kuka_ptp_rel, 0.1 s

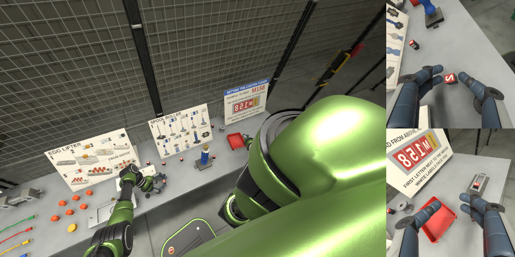R joints 73 -5 92 66 -57 40, 337 -681 153, 40 -71 -58, -90 -42 -11, 35, tips 0 -26 146, 12 25 147, -12 26 147. L joints -18 20 48 28 -100 -37, 450 -61 35, -9 -74 -66, -83 43 -37, 28, tips 0 23 145, 12 -22 146, -12 -22 146. Torso joints 816. Base. Head -34 52. Camera 96 -44 965, 51 -34 -79, -56 -83 0

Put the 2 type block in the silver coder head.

R: GRIP(34.7)
L: GRIP(24.1)
L: SET_thumb({thumb_x 0.0, thumb_y 3.5, thumb_z 2.0})
L: SET_index({index_x 0.0, index_y -2.3, index_z 1.0})
L: SET_middle({middle_x 0.0, middle_y -2.3, middle_z 1.0})
